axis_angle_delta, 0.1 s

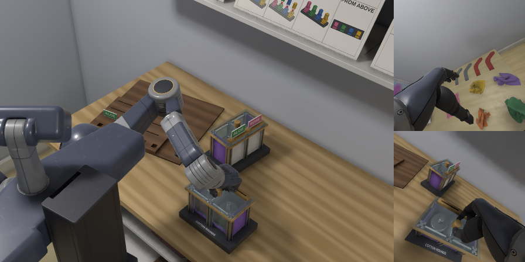R -198 -443 159, 11 -7 -99, -21 -98 5, 9, tips 15 30 124, 15 61 126, 6 45 63, -10 43 56, -22 40 53. L 544 -43 257, 0 0 -100, -100 0 0, 96, tips 15 12 123, 21 -106 124, 4 -106 125, -13 -107 122, -28 -104 102. Base. Camera -668 465 1292, 39 -64 -66, -85 -53 1

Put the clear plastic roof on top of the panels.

right position: 0.0 0.0 -0.1; gripper: 1.1; thumb: 0.0 -0.3 0.0; index: 0.0 0.3 0.0; middle: 0.0 0.0 0.0; ring: 0.0 0.0 0.0; little: 0.0 0.1 0.0
base: 0.0 0.0 0.0
